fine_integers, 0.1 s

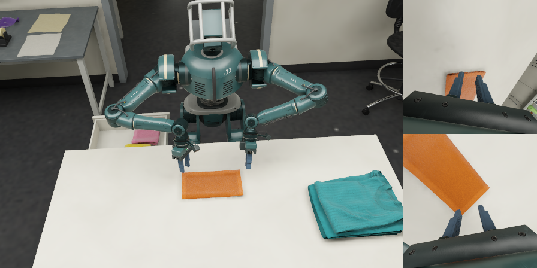R 417 -154 905, 25 2 -97, 84 -50 21, 38. L 406 135 880, 48 -9 -87, 87 -1 49, 28. Base. Camera 1572 -74 2281, -70 0 -71, 4 100 -4
41675,-15439,90509,26111,15039,3491,3832,40584,13529,88022,19343,18690,4077,2753,0,0,0

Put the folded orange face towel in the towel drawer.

42143,-14647,91025,27488,13589,2889,3832,40721,14519,88743,19591,18920,3851,2990,-12,1,0
